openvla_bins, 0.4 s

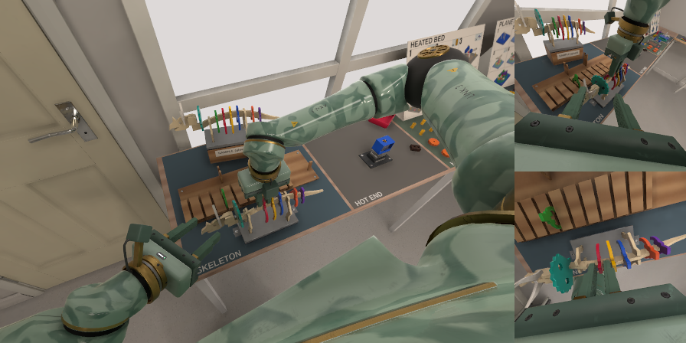R 16 74 601, 0 62 79, 92 -31 24, 14. L -111 123 473, 47 -32 82, 85 41 -32, 50. Base. Head -28 52. Camera 643, 0 -62 -79

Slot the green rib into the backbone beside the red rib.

127 120 118 128 128 128 46 128 128 128 128 128 128 116 128 128 128 128 128
